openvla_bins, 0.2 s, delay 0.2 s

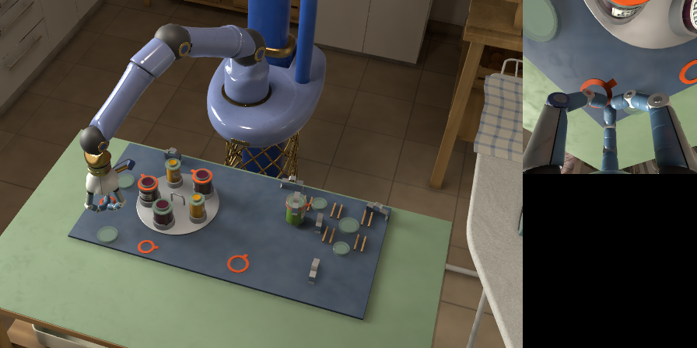R -431 94 1962, -2 71 70, 14 70 -70, 6, tips 0 -13 133, 8 6 132, -9 5 132. Base. Camera 1537, 3 -70 -72

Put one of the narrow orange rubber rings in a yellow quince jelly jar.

160 120 118 122 127 127 0 128 128 128 128 128 128 128 128 128 128 128 128
